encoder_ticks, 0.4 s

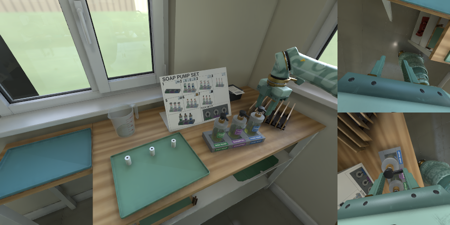R joints 103 77 -91 65 -128 112 53, 457 -627 192, 0 -1 -100, -98 20 -1, 49. L joints 83 81 -62 118 138 -127 81, 401 403 227, 0 1 -100, -1 -100 -1, 46. Torso joints 284. Base. Head -24 37. Camera 167 -35 553, 73 -33 -60, -41 -91 0
3219,2921,1014,2789,595,3327,2652,49,2992,2967,1347,3385,3619,600,2973,46,284,0,0,2048,1774,2470

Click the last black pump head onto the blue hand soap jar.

3203,2921,1016,2788,609,3307,2662,40,2993,2964,1347,3384,3620,597,2976,46,284,0,0,2048,1774,2470
